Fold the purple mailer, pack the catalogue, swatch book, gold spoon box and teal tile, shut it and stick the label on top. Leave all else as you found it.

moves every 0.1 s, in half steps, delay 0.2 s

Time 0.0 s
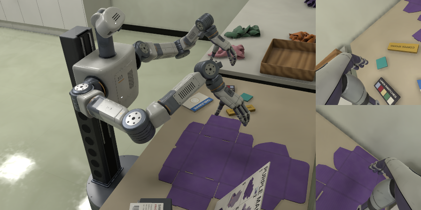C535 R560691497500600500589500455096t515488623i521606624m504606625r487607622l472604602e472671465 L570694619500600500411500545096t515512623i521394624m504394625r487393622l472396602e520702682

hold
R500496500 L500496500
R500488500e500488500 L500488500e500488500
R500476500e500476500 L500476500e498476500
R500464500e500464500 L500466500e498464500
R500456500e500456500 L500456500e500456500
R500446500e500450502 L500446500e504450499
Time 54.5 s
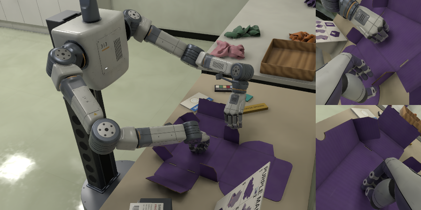C535 R523738502493600505546499589000t514546614i522542623m504543622r488548620l472553609e445670451 L567714516520598504558485580021t515472625i521436625m504435625r487435622l472432609e532674598

L501548495t500490498i500504499m500501500r500503500l500503500
L500560493t500494499i500502500
L500554493t501484495i500508498m500504499
L502536496t500503501i500500501m500502501
Lt501494498i500504499m500502499
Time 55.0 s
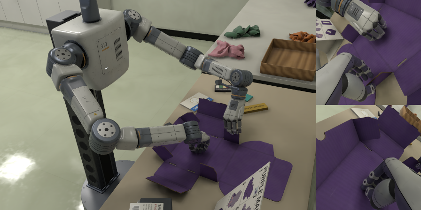C535 R523738502493600505546499589000t514546614i522542623m504543622r488548620l472553609e445670451 L567723516520598504558484580013t515465623i521438625m504436625r487437622l472435609e530677598

Lt499510503i500497501m500500501
Lt499501501i500504500m500505500r500505500l500505500
Lt499502502i500502501m500503501
Lt500497501i500504500m500505500r500505500l500506500
Lt500496500i500505500m500505500r500505500l500506500
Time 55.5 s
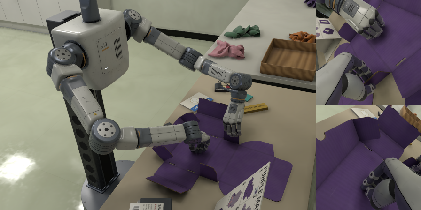C535 R523738502493600505546499589000t514546614i522542623m504543622r488548620l472553609e445670451 L566725516520598504558485580010t515465624i521441625m504440625r487440622l472437609e529678597

Lt500495500i500505500m500505500r500505500l500506500
Rm497510506 Lt500495500i500505500m500505500r500505500l501505500
Lt501493497i500504498m500502499r500506500l501505500
L505506497t503477489i499512494m501505497r500504500
Lt505463478i498520489m501508494
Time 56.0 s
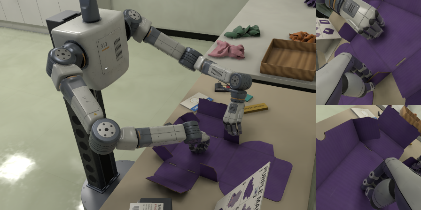C535 R523738502493600505546499589000t514546614i522542623m504543622r488548620l472553609e445670451 L566725516520598504558485580001t515462625i521446626m504447626r487447622l472446609e529678597

Lt506460476i498523488m501510494r501506497
L502502499t505462477r502507496
L486494504
L470486508i498523488
L462486514i498523488r501505498
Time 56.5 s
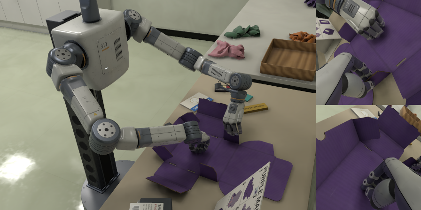C535 R523738502493600505546499589000t514546614i522542623m504543622r488548620l472553609e445670451 L566725516520598504558485580000t516459623i521446625m504447624r488450621l473449609e529678597

L458490520m500508496r500503498
L456496524
L455502527
L455512527
L456520524t507461476i499523488m501507497r501502500e490512538
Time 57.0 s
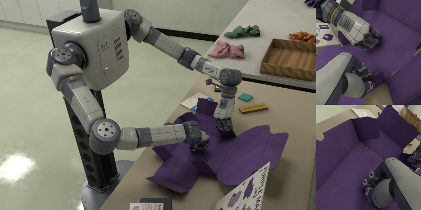C535 R523738502493600505546499589000t514546614i522542623m504543622r488548620l472553609e445670451 L556722520522597503558484580000t514459623i520447625m504449623r488451620l473449609e528681606

L459528524
R492532495 L462536522
R492496495 L467544519
R491452493502500503500m497510506 L472548516
R488420491508502490500 L482536513
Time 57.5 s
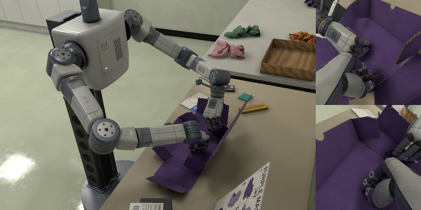C535 R523738502493600505546499589000t514546614i523544623m503544622r488549621l472553609e445670451 L546726526522598503558485580000t516459623i521446625m504449623r488451620l473449609e525685616

R476410484513504478500t501512496i499493497m499498499 Lt504463477i498525487m500506498
R457418470517504474500t505529488i495482492m500492496e410478446
R440422454519504473500t507535483i496479490m501490494
R428436441519504473500t505524487
R423450434519502473500t503485507i506508503m499503502
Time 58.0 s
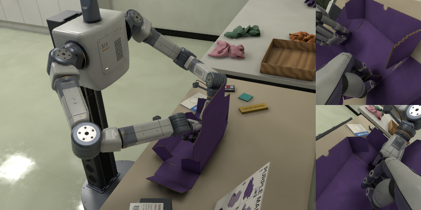C535 R516718497507599514547484587000t511548615i519546624m501551626r488551622l472553609e432665441 L544730528521598503558485580000t517458623i521446626m504449623r488452620l473449609e522687619

R433468438519502473500t503485507
R448484447515504475500i506509503
R472496468509502483500 Lt502463477i498526486
Rt501497501i501501500
R502502499502500499500t501498501i499499500
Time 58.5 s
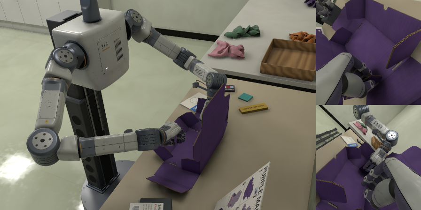C535 R501708483531591527543461582002t512536621i523553626m500554629r487551622l472553609e401663434 L544730528521598503558485580000t517458623i521445626m504449623r488452620l473449609e522687619

Rt501498502
Rt502501500i498495499m500498499
Rt503519493i498486494m501494496 Lm501505499
Rt505534483i497479490m501490494
R501500502t505534481i497480489m501490494
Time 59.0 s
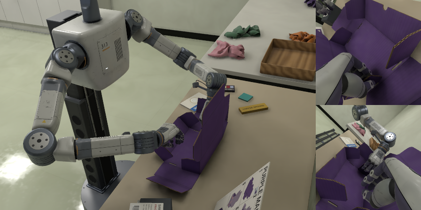C535 R500707482533590528542460581002t514535622i522550626m500553628r487551622l472553609e398663434 L543730528521598503558485580000t517458623i521445625m504449623r488452620l473449609e522687619

R499500503t505520490i497487494m500495498
Rt504510495i500491496m500496499
R498502501501500502500t504502499i502496499m500498500
Rt502496501i501500500m499500500
Rt500488504i499508503m499503502
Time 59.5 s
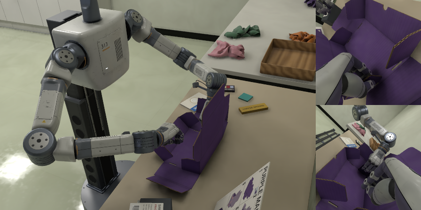C535 R500707483533590528542460581000t512548618i523543623m501550626r487551622l472553609e398663434 L543730528521598503558485580000t517458623i521445625m504448624r488452620l473449609e522687619

Rt501492502i500509503m499504502 Lt501463478i498527485r500501500
Rt521500501i505527505m498513505r500503501l500501500
Rt542520490i506556499m497544508r497527505l495511502
Rt548538475i508581480m496575493r494558500l486532500
Rt531549461i506574468m498581474r495581481l487555487
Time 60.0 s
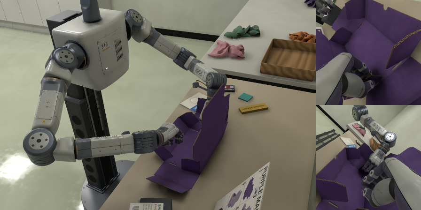C535 R500707483532590528543460581003t523541620i525560628m500559631r487553622l472553609e398663434 L543730528521598503558485580000t517458623i521446625m504448624r488451621l473449609e522687619

Rt505547460i499544472m503557468r498567472l493555477
Rt493530474i496517484m506531476r501535478l499535480
Rt492515487m506513487r501513488l501517487
Rt496505496i498503497r500505494l501507493
R495512508501500497500t497502500m502505494
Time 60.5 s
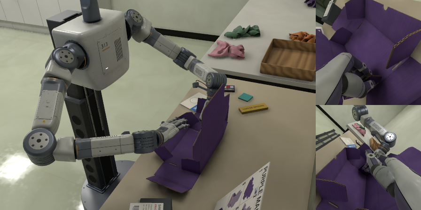C535 R500707483532590528543460581029t559601575i528641601m500648608r483640602l459617591e398663434 L543730528521598503558485580000t517458623i521446625m504448624r488451621l473449609e522687619

R485536525500498493500m501504496e486510504
R480562540498498489500t499500502i500501499l501499501
R487582545499498487500t500500501i500501498m501503496l500502497
R497588541499498487500m501503496
R503578528500496488500m501501498l499504495 Lt500464478m500504499r500502499
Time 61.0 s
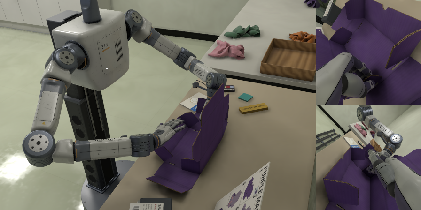C535 R497716489537589528539458582029t555604575i527643598m503653603r482644597l461619590e396666435 L543730528521598503558485580000t517458623i521446625m504448624r488451621l473449609e522687619

R512560512505496492500i500501499
R524546497515498505500i500501499m500499501
R532532488521498516500
R532524483520500523500i500501498e552512509
R531532482518500526500t501500500
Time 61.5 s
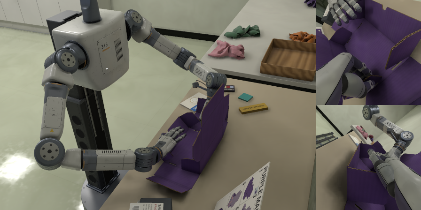C535 R500732494539585535536451579029t555604575i527642599m504654601r482645597l461621588e398679442 L543730528521598503558485580000t516458623i521446625m504448624r488451621l473449609e522687619

R533536481517500529500
R531538482516500528500i500501499
R524534486512500521500t502499500i500501499
R514528492510500513500
R507522496i500501498
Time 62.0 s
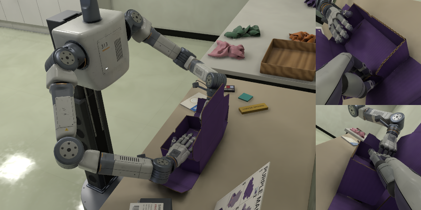C535 R508737489518586549548449571028t555604574i526641601m504653602r482645597l461621588e413681445 L543730528521598503558485580000t516458623i521446625m504448624r488451620l473449609e522687619

R502518499t502499500i500502497 Lt499478490i499516493m500503499r500501500
Lt500498499i500502499m500501500r500501500
R498516501500500500500 Lt500502500i500498500m500498500r500498500l500498500
Ri500501499 Lt500503500i500496500m500496500r500495500l500496500
Lt500508500i500490500m500490500r500490500l500488500
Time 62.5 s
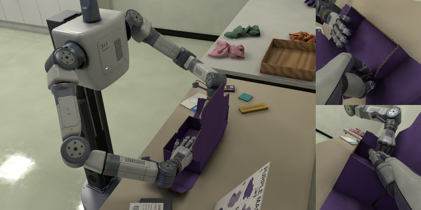C535 R510738488515585551550449570029t555604574i527643597m504653602r482645597l461621588e418682447 L543730528521598503558485580000t516460624i522445626m504448624r488451621l473449609e522687619

Lt499513500i500487499m500487500r500488500l500484500
R494514501 Lt499511501i499491500m500489501r500490500
Lt499506501i499496500m500494501r500491501l500492500
Lr500494501
Li500501500
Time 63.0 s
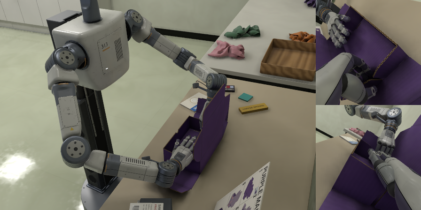C535 R510738488515585550550450570030t556604574i527644597m504653602r482645597l461621588e418682447 L543731528520598504558485580025t515473624i521432625m504434625r488438621l473432609e522688619

Rt501500500 L501480497
L501436497
L503406505496498505500t500507500i500493500m500492500r500492500l500492500
L501408518488498514500
Rt501499501 L506424538480496521500
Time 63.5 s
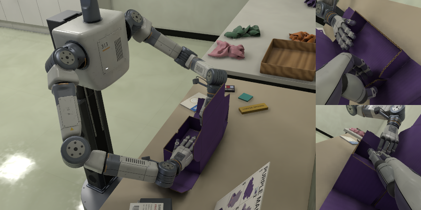C535 R510738488515585550550450571030t556604574i527644597m504653602r482645597l461621588e418682447 L543723528520598504558485580025t515473625i521433625m504433625r488433621l473431610e524686619

R497514502 L515434561478496525500m500498500
L525446581478496525500i500499500
Rl500499501 L531460591478496525500
Rl500502497 L537476597478496525500
L539492598479496524500
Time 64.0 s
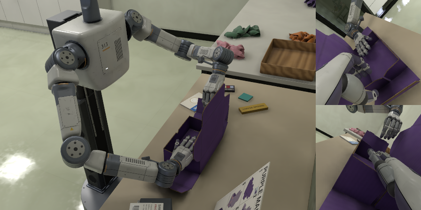C535 R510738488515585550550450571030t557603575i527644597m504653602r482645597l461621588e418682447 L546704542501599486556511582040t515480625i521426625m504425625r488425622l472423610e524681632

Rt501500500 L540504590479496524500
L535514575478496525500
L527516549482496520500
Rl499502497 L513510522
Rt499501500 L504504502499500503500
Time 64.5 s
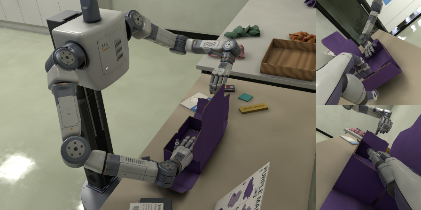C535 R510738488515585550550450571031t557603575i527644597m504653602r482645597l461621588e418682447 L554703564481592465547540579040t515480625i521426625m504426625r488425622l472423610e517680648

hold
Rt501500500
Rt499500500
Rt498501500 L502500499
Rt500499500 L500498500
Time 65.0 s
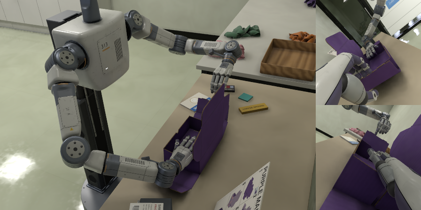C535 R510738488515585550550450571030t556604574i527644597m504653602r482645597l461620588e418682447 L555704566479591463546542578040t515480625i521426625m504426625r488425622l472423610e516681649

Rt500499500 L497498499
hold
L502500499
Rt504499500
Rt506498500 Lt500502500i500498500m500498500r500498500l500498500
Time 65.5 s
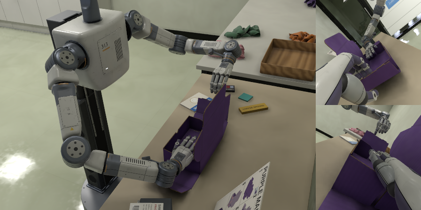C535 R510738488514585550550450570030t553604574i527644597m504653602r482645597l461620588e418682447 L555703566479591464546542578040t515480625i521426625m504426625r488425622l472423610e516681649

L501522502497500502500t500511500i500489500m500490500r500489500l501492500
L504554507493500504500i500490500m500490500l501493500
Rt503499501 L503580505491500505500
L500588500491500505500l500496500
Rt501499501 L494584494491500505500l499497500
Rt497501500 L493568488491500505500
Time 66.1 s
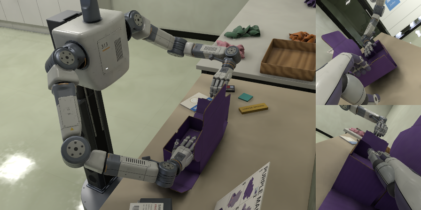C535 R510738488514585550550450570031t558603574i527644597m504653602r482645597l461620588e418682447 L555712567477589460545546577059t515490625i521416625m504416625r488415622l473416610e514684647

Rt496501500 L484542472485500509500
Rt498501500 L472518449476500514500
Rt498501500 L464504435471500517500
Rt500501500 L462500432469500518500
L462502432469500518500e478532455
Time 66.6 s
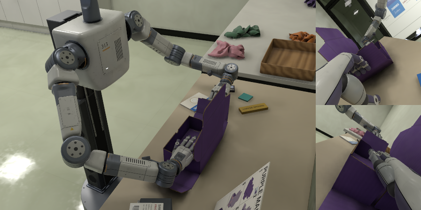C535 R510738488514585550550450571030t554604574i527644597m504653602r482645597l461621588e418682447 L551727560470580448540560569061t515491625i521416625m504416625r488414621l472413610e510693640

Rt501499500 L462502432469500518500e479530452
Rt499500500 L469492444478500513500i500499500
Rt502499500 L477476458
L483466468
L485470471
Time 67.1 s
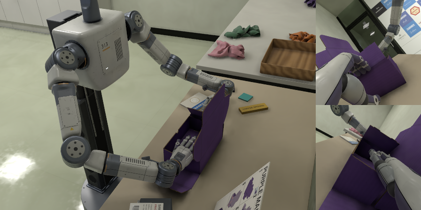C535 R510738488515585550550450571029t552605574i527644597m504653602r482645597l461621588e418682447 L541725543459558430529581550061t515491625i521416625m504416625r488414621l472413610e504701628

L481480465507500496500m500498501
Rt502499501 L477488458515500491500t500498500i500499501m500499501r500502500l500501500
L479494461525500487500
Rt502499501 L485502471532498483500i500499501m500499501r500502500
Rt501500500 L492508479536498479500t500498500i500497500r500505500l500506500
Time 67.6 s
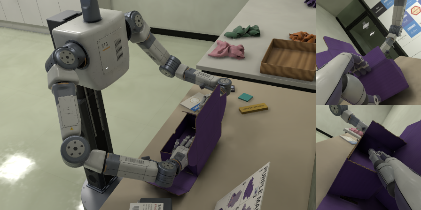C535 R510738488515585550550450571030t555604574i527644597m504653602r482645597l460621588e418682447 L536718535460562432531579553058t515491625i521419625m504418625r488415622l472413610e503702628

Rl500499501 L493510481536500479500i500497500m500499501r500502500l500501500
Rt499501499l500502497 L492510486536500479500t500497500r500502500l500502499
L488512491536500479500t500498500i499497500m500500501r500502500l500500499e529474513
L488512495532500483500t500496500i499499500m499500500l500503500
L488524500528500488500t500493499i500505500m500502500r500509500l500509500
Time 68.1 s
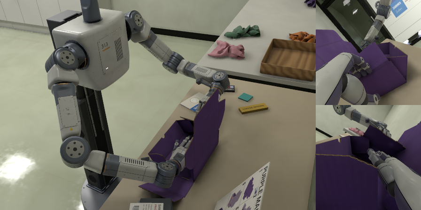C535 R510739488516585550550449570030t557603575i527644597m504653602r482645597l461619590e417682447 L534721532473585454543553573050t515488625i521424625m504422625r488419622l472416610e508697631

L487534498525500492500
L487542501526500494500t500494499i501507500m500502500r500505500l500505500
L484550505528502493500t500495500i501508500m500503500
L482558508528504493500t500497500r500502500l500502500
L479564512531504493500t500497500i502509501m500503500
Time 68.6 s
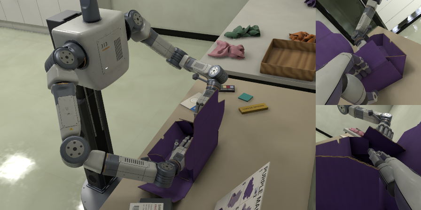C535 R509739488516585550550449570030t556604574i527644597m504653602r482645597l461621588e418682447 L533719532482594471546534582042t515481624i519423624m504424625r488427622l472426609e514692632

R503504498500500500500 L505504497498500501500t500496500i501510501
L505504497500500500500t500498500i502509501l500499500
Lt500502500i501502500m500499500r500497500l500497500
Lt499506501i502494501m500496501r500495500l500495500
L500500500i502493501
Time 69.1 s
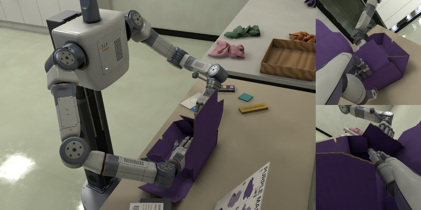C535 R510739488517585550549449571030t556604574i527644597m504653602r482645597l461621588e417683447 L533719531482595474545532583031t516476624i519431625m504429624r488429622l472427609e515692632

Lm500495501
Lt500502500
L503494501505502497500t500493500i500505500m500503501r500510500l500505500
L506472506511502487500t500493500i500505500
R499504498 L509452507517504478500m500505500r500505500l500505500
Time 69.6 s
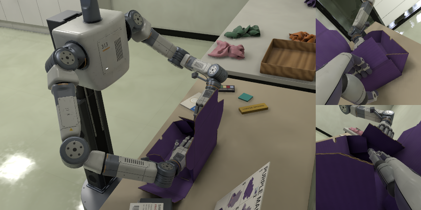C535 R510739488517585550549449571030t556604574i527644597m504653602r482645597l461621588e417682447 L533719532484596477546528584040t515481625i521426625m504426625r488424622l472422609e515691631

L510438501520506474500t500495500i500505500m500505500r500503500l500505500
L507432491520506474500t500497499i500502500m500501500l500505500
L504432479520506474500t501484496i500508498m500504499
L499440470520506474500t503471489i499515495m500508497
L496452470521506473500t503469488i499517495m500509497
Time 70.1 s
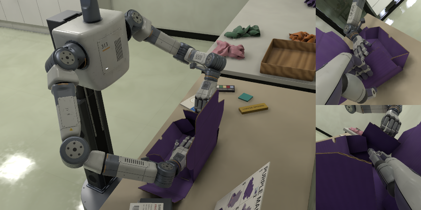C535 R510739488517585550549449571030t556604574i527644597m504653602r482645597l461621588e417682447 L535707533501600491553507585025t515473625i521433625m504433625r488433622l472430609e524683628

L494468474517506478500t502482492i499510497
L496484486509504488500t499519507i501492503m500496503
Lt499521507m500494503
hold
hold
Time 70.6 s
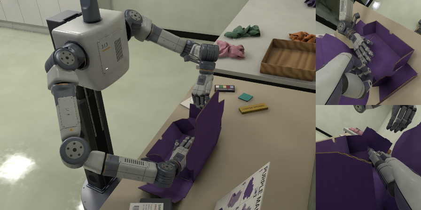C535 R510739488517585550549449571030t556604574i527644597m504653602r482645597l461621588e417682447 L535696527521598506556483581000t516452618i520442623m504441623r488434622l472432609e531676616

hold
L500506496
L500528484
L502552471499500503500
L504572467
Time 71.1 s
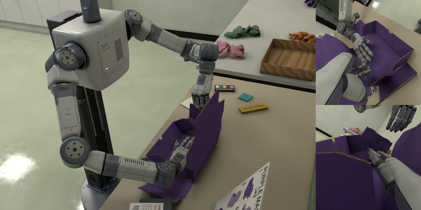C535 R510739488517585550549449571030t556604574i527644597m504653602r482645597l461621588e417682447 L535696527521598505556483581021t515471624i521435625m504435625r488434622l472432609e531676616

L508578470
L507572480498498501500
L505562488t500498500i500501500m500501500r500502500l501502500
L501556495t500499500i500502500
L501556497i500501500r500503500l500503500
